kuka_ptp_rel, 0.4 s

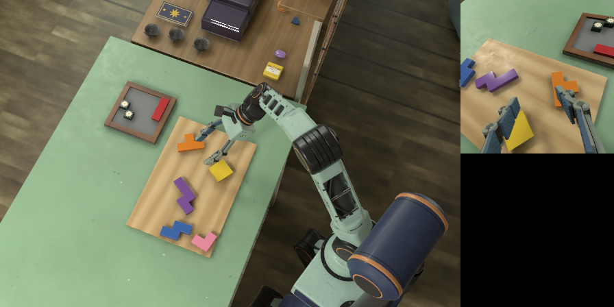R joints -5 27 -31 111 -114 -58 -123, 552 -6 937, 35 52 -78, 84 -55 1, 71. Torso joints 291. Base. Camera 37 650 2660, 23 -36 -90, -79 -61 4

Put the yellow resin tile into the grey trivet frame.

PTP_REL {A1 0.65, A2 0.16, A3 -0.21, A4 3.30, A5 -5.21, A6 -4.73, A7 -11.66}
SET_torso({t1 -0.8})
